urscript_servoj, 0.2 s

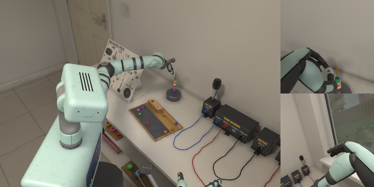R joints -1 130 36 137 -144 32 -28, 434 -111 438, 36 82 -44, 93 -30 21, 81, tips 13 -10 103, 18 89 104, 3 90 105. L joints -25 86 35 81 71 -67 118, 394 764 208, 57 5 -82, 10 -100 1, 8, tips 15 -24 91, 15 -52 92, 6 -37 55. Torso joints 224. Base. Camera 318 -456 981, -8 78 -62, 99 10 0
servoj([-0.0133, 2.2699, 0.6296, 2.3908, -2.5185, 0.5534, -0.4944]) # right
rq_move(0) # right
set_thumb([0.013, -0.010, 0.103]) # right
set_index([0.018, 0.089, 0.104]) # right
set_middle([0.003, 0.090, 0.105]) # right
servoj([-0.4296, 1.4976, 0.6038, 1.4168, 1.2434, -1.1616, 2.0640]) # left
rq_move(231) # left
set_thumb([0.015, -0.024, 0.091]) # left
set_index([0.015, -0.052, 0.092]) # left
set_middle([0.006, -0.037, 0.055]) # left
set_torso([0.224])
set_base([0.000, 0.000, 0.0000])

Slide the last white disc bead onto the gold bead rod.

servoj([-0.0108, 2.2692, 0.6287, 2.3915, -2.5164, 0.5537, -0.4963]) # right
servoj([-0.4025, 1.5236, 0.5758, 1.3700, 1.2501, -1.1617, 2.0660]) # left
rq_move(255) # left
set_thumb([0.015, -0.026, 0.090]) # left
set_index([0.016, -0.048, 0.090]) # left
set_middle([0.005, -0.037, 0.055]) # left
set_base([0.000, 0.000, -0.0004])
